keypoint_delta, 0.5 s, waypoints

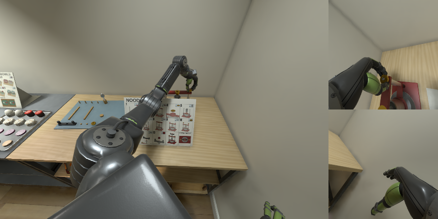R 354 575 28, 46 81 36, 64 -58 50, 96, tips 15 -12 123, 21 106 124, 4 106 125, -13 107 122, -28 104 102. L 179 410 651, -1 100 -1, -85 -1 -53, 20, tips 15 -29 124, 24 -63 124, 7 -66 125, -10 -42 56, -22 -42 51. Base. Head 51 43. Camera 646, 0 68 74, 100 0 0

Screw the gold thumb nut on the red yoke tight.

R499500501501500499501500499t500500500i500500500r500500500 L498500504535500496470499507t501488497i499503500m499505499r500501507l501502506 B500500500 E499500
